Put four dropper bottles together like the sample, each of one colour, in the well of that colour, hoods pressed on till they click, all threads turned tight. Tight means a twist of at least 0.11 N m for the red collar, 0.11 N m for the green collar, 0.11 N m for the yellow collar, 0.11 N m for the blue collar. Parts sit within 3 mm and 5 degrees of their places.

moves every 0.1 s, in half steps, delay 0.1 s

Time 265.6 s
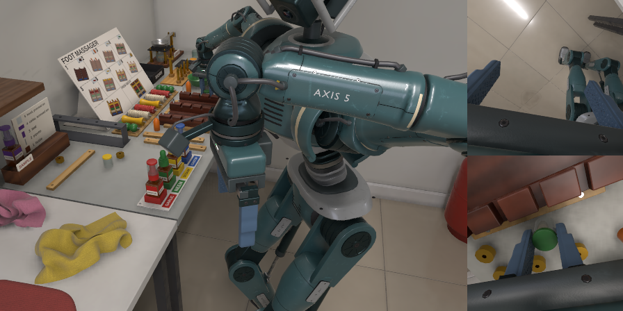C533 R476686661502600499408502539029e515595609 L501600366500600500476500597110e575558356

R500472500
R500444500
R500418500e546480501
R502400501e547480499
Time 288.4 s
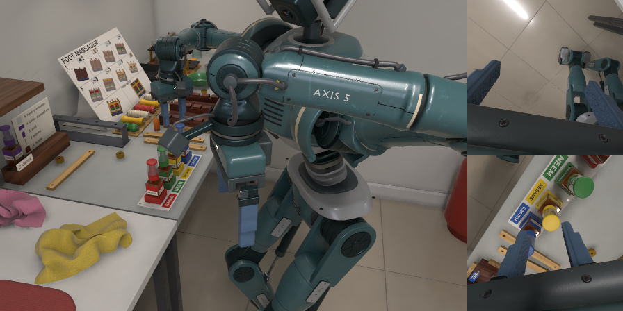C533 R462641521500600500421500439042e477601592 L501600366500600500476500597110e575558356

R544462487
R527480491
R512492497
hold
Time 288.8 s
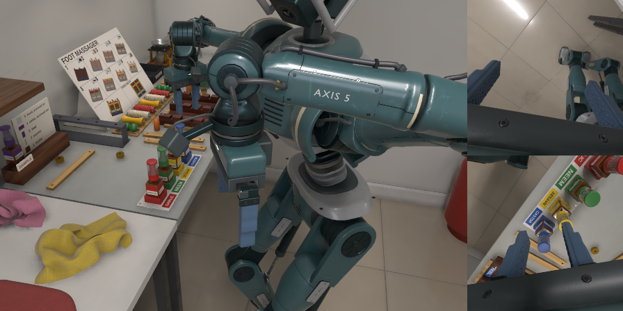C533 R470634518500600501421500439042e474599590 L501600366500600500476500597110e575558356

hold
hold
hold
hold
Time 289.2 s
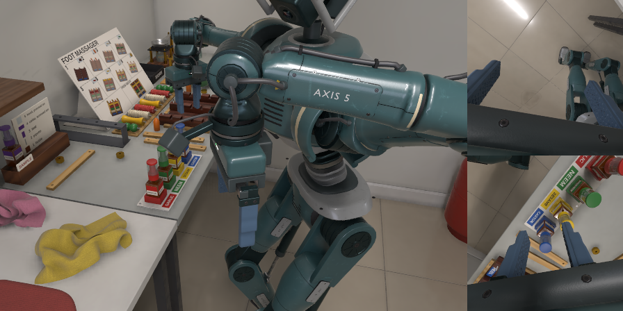C533 R470634519500600501421500439042e474599590 L501600366500600500476500597110e575558356

hold
hold
hold
hold
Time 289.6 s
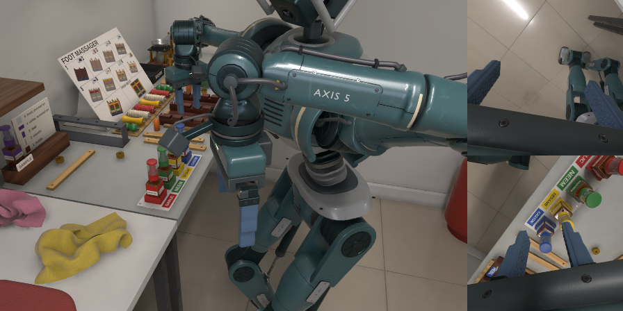C533 R470634519500600501421500439042e474599590 L501600366500600500476500597110e575558356

done
